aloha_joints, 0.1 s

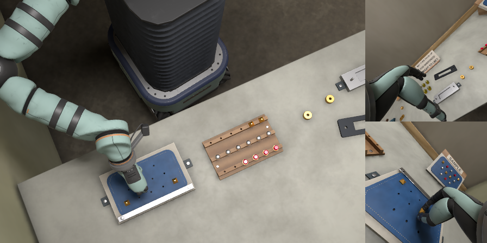R joints 43 84 -49 108 66 -61 76, 519 -389 37, -1 0 -100, 99 -16 -1, 2, tips 13 28 104, 13 49 105, 6 37 54. L joints 77 82 -37 118 112 -107 88, 494 264 295, 0 0 -100, -100 0 0, 81, tips 13 10 103, 18 -89 104, 3 -90 105. Torso joints 220. Base. Camera 702 -375 1265, -21 13 -97, 54 84 0
[1.347, 1.427, -0.651, 2.057, 1.948, -1.869, 1.536, 1.00, 0.013, 0.010, 0.103, 0.018, -0.089, 0.104, 0.003, -0.090, 0.105, 0.759, 1.459, -0.857, 1.887, 1.152, -1.065, 1.325, 0.03, 0.013, 0.028, 0.104, 0.013, 0.049, 0.105, 0.006, 0.037, 0.054, 0.220, 0.000, 0.000, 0.000]

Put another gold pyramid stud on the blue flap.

[1.347, 1.428, -0.650, 2.057, 1.948, -1.869, 1.536, 1.00, 0.013, 0.010, 0.103, 0.018, -0.089, 0.104, 0.003, -0.090, 0.105, 0.752, 1.456, -0.858, 1.885, 1.141, -1.059, 1.327, 0.00, 0.014, 0.038, 0.101, 0.015, 0.038, 0.101, 0.006, 0.037, 0.053, 0.220, 0.000, 0.000, 0.000]
